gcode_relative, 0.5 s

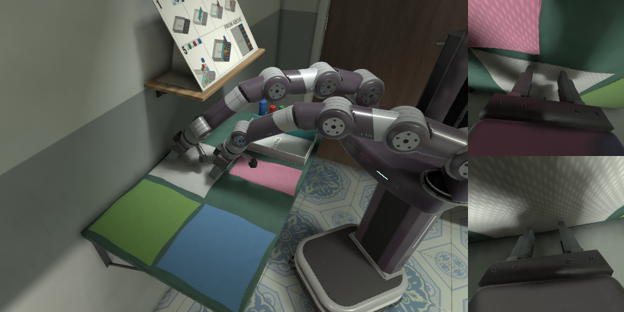R 705 -394 19, 44 -47 -76, 73 68 0, 50. L 574 -246 19, 32 -34 -88, 74 68 0, 50. Base. Camera 754 485 704, -25 -73 -64, -94 33 -1

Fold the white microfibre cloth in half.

T1 G91 G1 X0.0 Y0.0 Z0.0 A0.1 B-0.2 C0.0 S34.6
T2 G91 G1 X0.2 Y0.1 Z-0.1 A-0.2 B-0.1 C0.0 S42.3
